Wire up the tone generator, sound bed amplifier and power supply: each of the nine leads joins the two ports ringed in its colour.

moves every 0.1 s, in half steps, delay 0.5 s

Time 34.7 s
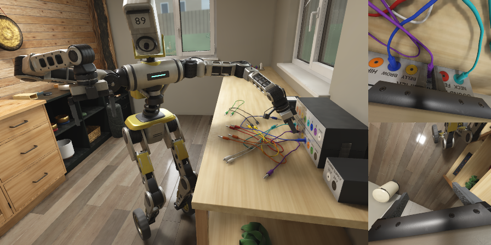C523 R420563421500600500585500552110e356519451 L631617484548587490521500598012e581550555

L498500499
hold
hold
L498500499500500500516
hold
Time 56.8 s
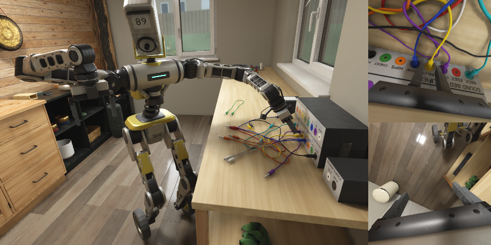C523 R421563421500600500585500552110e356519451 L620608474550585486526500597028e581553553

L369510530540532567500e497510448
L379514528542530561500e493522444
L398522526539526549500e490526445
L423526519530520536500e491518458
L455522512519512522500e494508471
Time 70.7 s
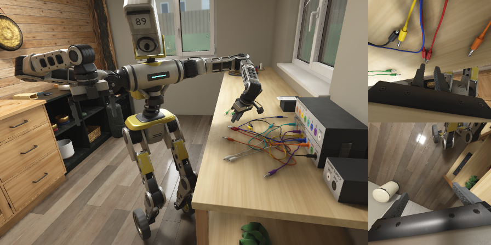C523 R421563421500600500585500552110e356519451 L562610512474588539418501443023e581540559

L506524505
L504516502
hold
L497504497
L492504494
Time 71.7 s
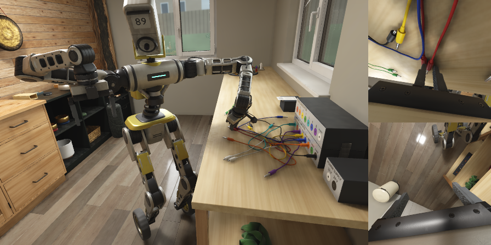C523 R421563421500600500585500552110e356519451 L561622515494585553421528446017e581543548

L503504497485500517500
hold
hold
hold
hold
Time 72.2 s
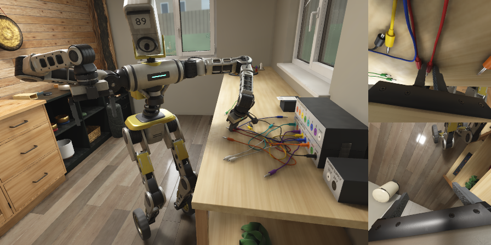C523 R421563421500600500585500552110e356519451 L559623513479588542418507443017e581544555

L500500500500500500482
hold
hold
hold
hold
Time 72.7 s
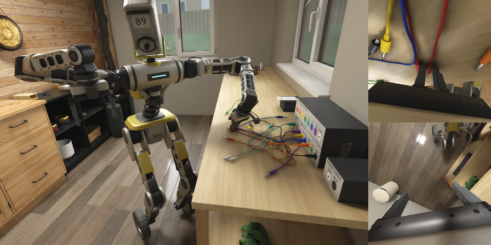C523 R421563421500600500585500552110e356519451 L560624513474589538418500443017e581544557

hold
L500488500
L501474498
L505456494500496500500
L509446491498490499500
L514446489494474495500
L522456486490458489500
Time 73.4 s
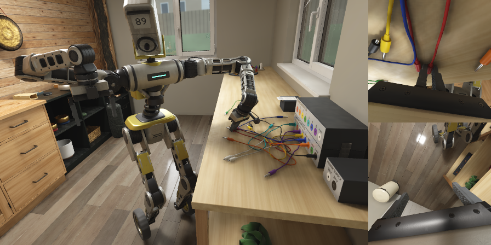C523 R421563421500600500585500552110e356519451 L560623513474589538418500443012e581544557

L531470486486440483500
L536482484484426477500
L541488483487420472500
L542488486491420472500
L543488489496420472500
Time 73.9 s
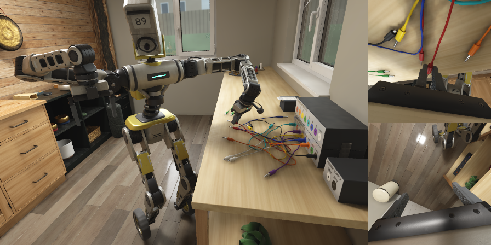C523 R421563421500600500585500552110e356519451 L563610510472591529430501429012e580541564

L544490490500418471500
L544490491503416475500e497494501
L543492493506416483500e501490494
L543492493504416491500e503490488
L540494494502414496500
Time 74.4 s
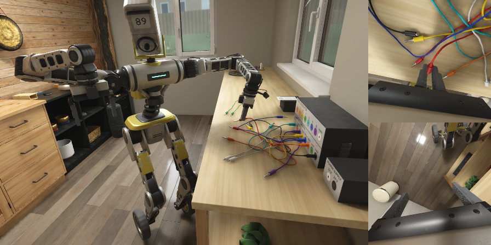C523 R421563421500600500585500552110e356519451 L574606506486599502496501400012e577542577

L538496493501412498500
L538498493502412501500
L541496492500412500500
L538496493498414499500
L539500492493416501500
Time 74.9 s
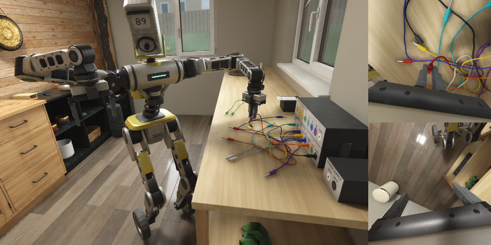C523 R421563421500600500585500552110e356519451 L585603504500600500568500427012e577540576

L540502490485416500500
L540504490480416495500
L541504488476418491500
L543506489475418486500
L546506490475418482500
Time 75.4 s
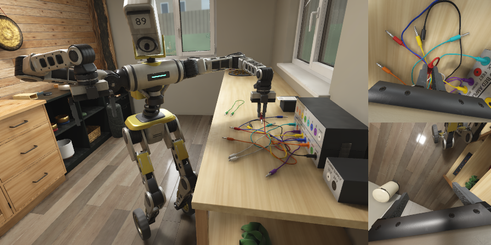C523 R421563421500600500585500552110e356519451 L596603502500600498600500500012e578540573

L547506493480418477500e497498503
L545506494482422476500e501494487
L543508493488434479500
L539510496492450483500
L529510498496468489500
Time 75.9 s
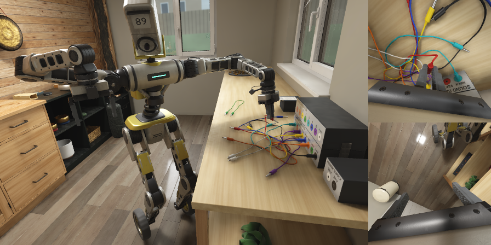C523 R421563421500600500585500552110e356519451 L606604499515597483576500565012e577542577

L520508500498484495500
L509504500
L503502499
hold
hold
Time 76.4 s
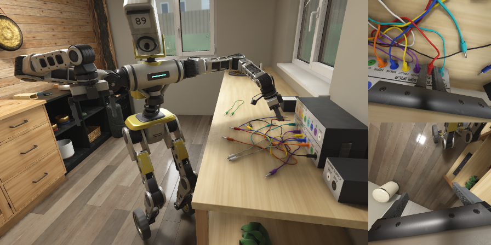C523 R421563421500600500585500552110e356519451 L618606498543590488527500596012e578541574

L505518498500498500500
L512538497499496497500
L517546497
L516542499499498497500
L517526497
L520508496
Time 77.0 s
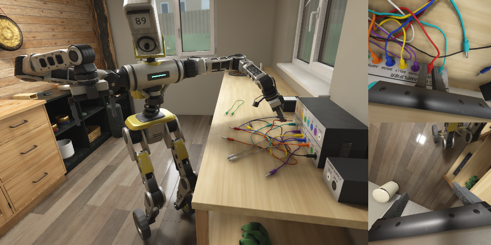C523 R421563421500600500585500552110e356519451 L620608498544589489522500597012e579542571

L520500496
L517500497
L510500498
hold
hold
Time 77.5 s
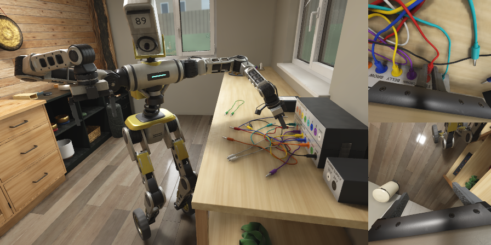C523 R421563421500600500585500552110e356519451 L624617497546588490520500598012e580543567

Re500502500 L520500496e502492486
L537500491
L539498492
L535498492
L531498495
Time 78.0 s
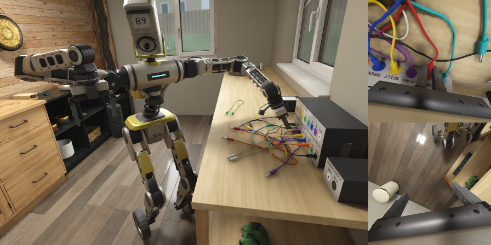C523 R421563421500600500585500552110e356519451 L627617496546588490520501598012e580543566

L517500497
L512500497498498495500
hold
hold
L504500500499500497500
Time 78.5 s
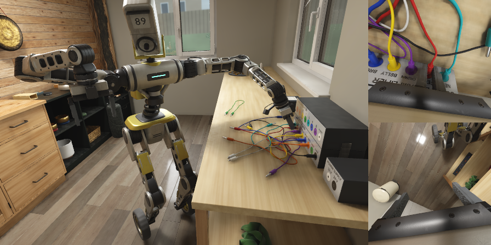C523 R420563421500600500585500552110e356519451 L633617495544589491520500598012e580543561

L497500501499500502500
L496500500
L496500500
hold
hold
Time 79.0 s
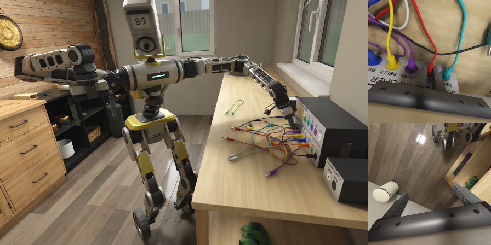C523 R420563421500600500585500552110e356519451 L634617495545589491520500598012e581543561

L496500500500500500516
hold
hold
hold
L497494501
L492486503
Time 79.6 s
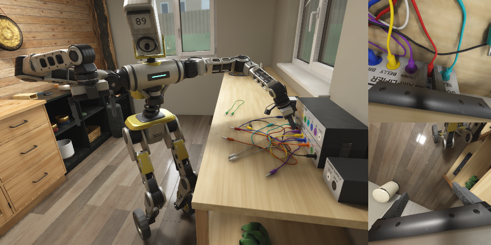C523 R421563421500600500585500552110e356519451 L634617495544589490520500598012e581543561

L482472510502502501500
L470458517502508501500
L458452534500520500500
L445456556500536500500
L439464580500552500500
L433474597498564499500
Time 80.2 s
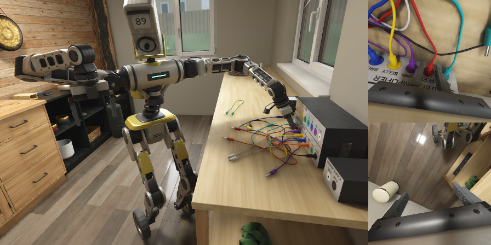C523 R421563421500600500585500552110e356519451 L632616495544589490520500598028e580542563

L429482606498572499500e399548638
L427488610500574500500e388548618
L427496610500576500500e382540598
L427500612500576500500e386532575
L425504615500576500500e392522558
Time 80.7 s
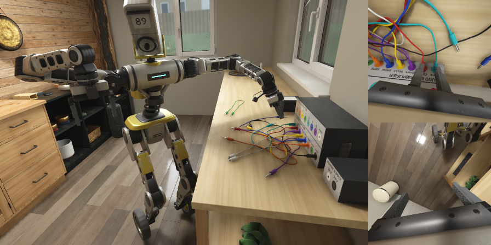C523 R421563421500600500585500552110e356519451 L618604510539589477550500586028e568546593

L425508615500576500500e401520543
L427512616500574500500e416512530
L427518616500574500500e429506520
L432522610499570502500e445502514
L440526596499560502500e461498508
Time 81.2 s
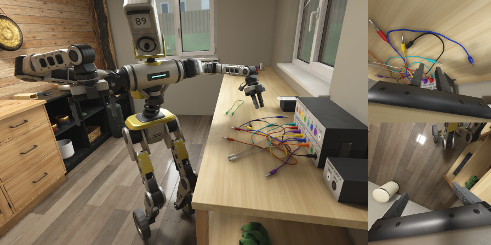C523 R421563421500600500585500552110e356519451 L599602540516589457594500534028e538556618

L458526571499542502500e473498505
L475520544500526500500
L488514521502512501500
L495506506502504501500
hold
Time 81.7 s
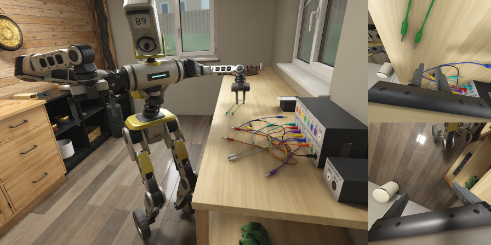C523 R421563421500600500585500552110e356519451 L581605568488588455597499474028e522558623

hold
L498514495e504490502
L496528489500498500500e505480503
L494540484500496500500e508480502
L492544483500496500500e511480501
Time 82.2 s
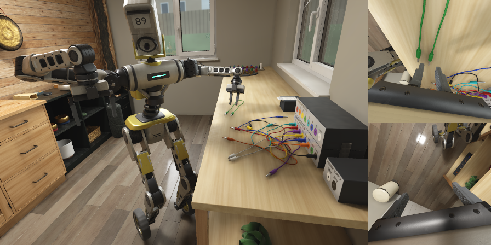C523 R421563421500600500585500552110e356519451 L574610579478588458588500453028e518558624

L496540489e513478501
L500532496e515476500
L500524500e513482500
L500516500e509486500
L500508500
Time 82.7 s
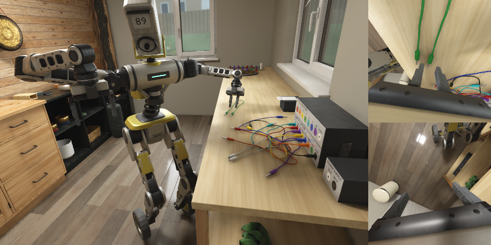C523 R421563421500600500585500552110e356519451 L573616576479588458589500454028e519554624

L500502500
hold
hold
L500500500500500500471
hold
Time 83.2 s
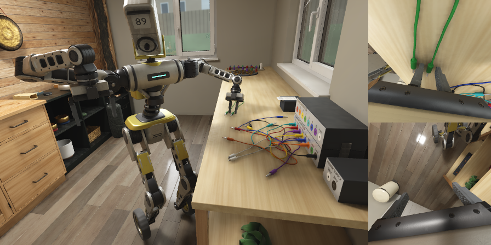C523 R421563421500600500585500552110e356519451 L573623575479588458589500455028e522550624

hold
hold
L500494500
L501482503
L504464502500498500500
L508448497499496502500
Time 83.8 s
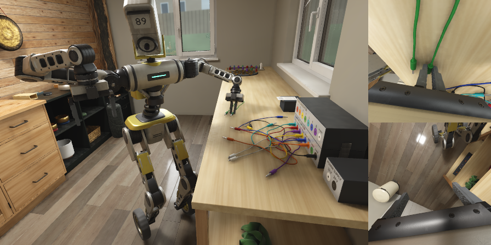C523 R421563421500600500585500552110e356519451 L573624575479588458589500455012e522550624

L517442477500490500500
L531448448500482500500
L545462417500474500500
L556476394499464502500
L562482379499460502500e579502472
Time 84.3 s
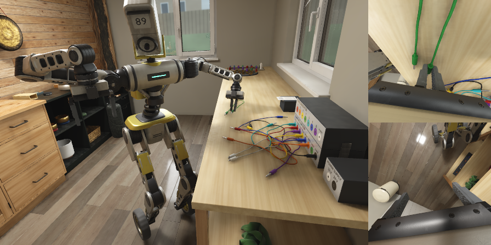C523 R421563421500600500585500552110e356519451 L574616575480588458590500456012e521547625

L562484375500458500500e588504461
L562484375500458500500
L560486374498456499500
L555488371499454497500
L549490370501452498500
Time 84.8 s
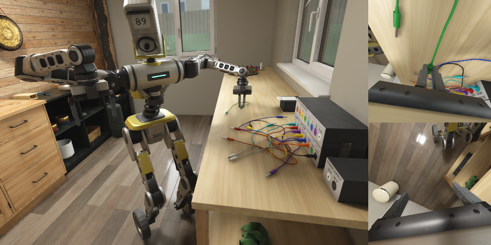C523 R421563421500600500585500552110e356519451 L585607555489588455598501478012e531544622

L542492370500450500500
L537494367500448500500
L532496367500446500500
L528498368500444500500
L521500369501442498500e553506357
